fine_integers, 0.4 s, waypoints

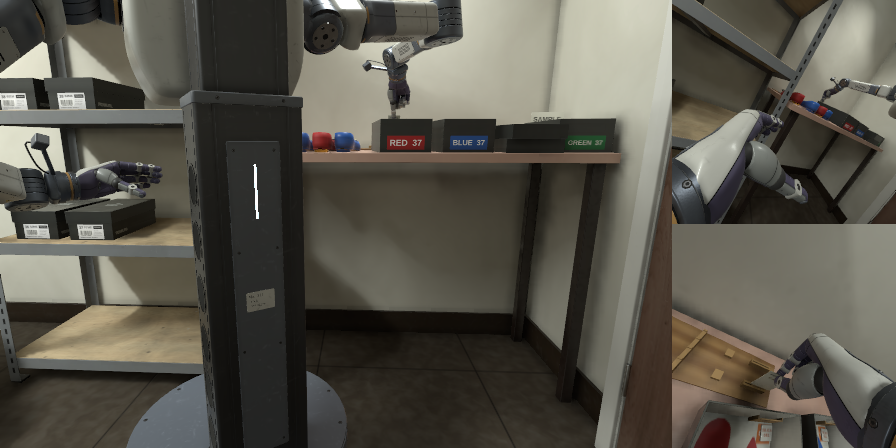R 460 -735 947, 8 -8 -99, 72 -68 12, 0, tips 15 40 124, 16 52 125, 6 44 73, -10 40 65, -21 39 58. L 238 122 764, -30 -93 -23, -87 36 -34, 96, tips 15 12 123, 21 -106 124, 4 -106 125, -13 -107 122, -28 -104 102. Base. Camera -727 171 854, 85 -47 -21, -49 -87 0
45952,-73462,94739,27841,12008,688,0,1499,4020,12420,1649,5228,12545,631,4370,7294,-997,4012,6479,-2105,3931,5813,23797,12216,76416,8584,-17643,11155,9600,1505,1204,12307,2108,-10567,12423,399,-10621,12530,-1252,-10690,12154,-2813,-10438,10222,0,0,0

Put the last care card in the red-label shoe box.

39083,-73071,100930,26281,12616,1827,0,1599,4920,12120,1747,4421,12305,631,4368,6895,-993,4008,6087,-2088,3935,5461,23732,12253,76436,8577,-17649,11165,9600,1505,1201,12308,2108,-10565,12424,399,-10618,12530,-1253,-10691,12154,-2813,-10436,10222,1,5,-1
